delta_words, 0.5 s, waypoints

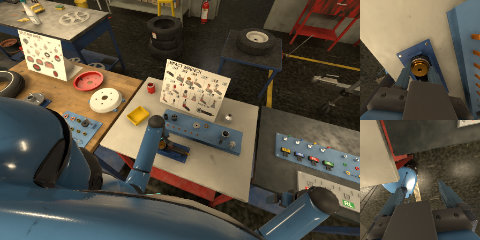R 446 747 52, 0 100 0, 94 0 -34, 94. L -103 811 373, 0 100 0, 83 0 56, 45. Base. Camera 1708, 1 83 55, 100 -1 0

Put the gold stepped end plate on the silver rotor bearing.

R right 0 tipaway 0 L down 1 open 10 B500500500
